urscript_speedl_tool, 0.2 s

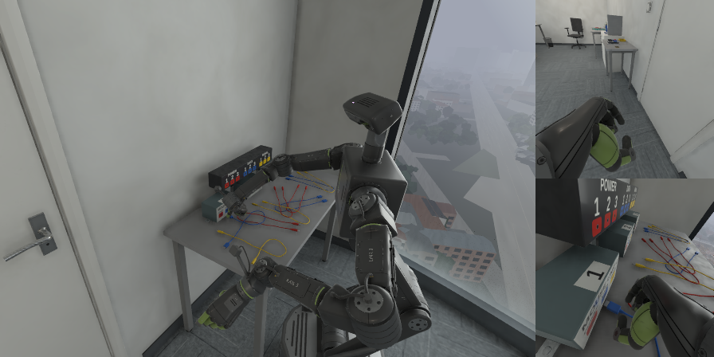R -142 831 1176, -33 92 23, 58 0 82, 14, tips 17 27 107, 17 67 108, 6 44 75, -10 41 66, -21 39 60. L -141 708 522, -56 77 31, 49 0 87, 11, tips 17 -28 106, 18 -66 108, 6 -43 74, -10 -40 66, -22 -39 60. Base. Camera 1609, 2 46 89, 100 -5 0

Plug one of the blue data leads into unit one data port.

speedl(in_tool([0.011, 0.011, 0.015, -0.03, 0.00, 0.04]), a=5) # right
rq_move(219) # right
set_thumb([0.000, 0.000, 0.000]) # right
set_index([0.000, 0.000, 0.000]) # right
set_middle([0.000, 0.000, 0.000]) # right
set_ring([0.000, 0.000, 0.000]) # right
set_little([0.000, 0.000, 0.000]) # right
speedl(in_tool([0.000, 0.000, 0.000, 0.00, 0.00, 0.00]), a=5) # left
rq_move(224) # left
set_thumb([0.000, 0.000, 0.000]) # left
set_index([0.000, 0.000, 0.000]) # left
set_middle([0.000, 0.000, 0.000]) # left
set_ring([0.000, 0.000, 0.000]) # left
set_little([0.000, 0.000, 0.000]) # left
set_base([0.000, 0.000, 0.00])
